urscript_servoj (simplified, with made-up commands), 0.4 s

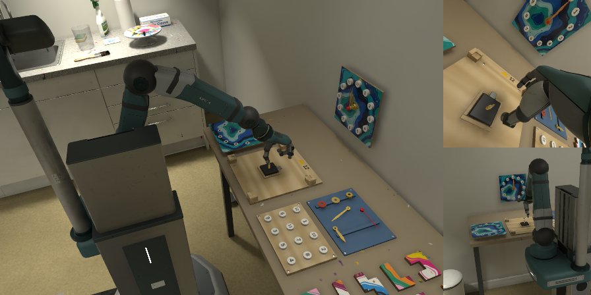R joints 98 13 115 14 -2, -2 -547 75, -3 0 -100, -11 -99 0, 46, tips 16 4 123, 15 88 122, 6 44 74. Torso joints 482. Base. Camera -860 -127 872, 77 -19 -61, -30 -95 -9
servoj([1.7128, 0.2210, 2.0063, 0.2486, -0.0378])
rq_move(132)
set_thumb([0.016, 0.004, 0.123])
set_index([0.015, 0.088, 0.122])
set_middle([0.006, 0.044, 0.074])
set_torso([0.482])
set_base([0.000, 0.000, 0.0000])

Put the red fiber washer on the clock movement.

servoj([1.8134, 0.4240, 1.7775, 0.2762, 0.0021])
rq_move(184)
set_thumb([0.016, 0.018, 0.109])
set_index([0.016, 0.077, 0.109])
set_base([0.000, 0.000, -0.0005])
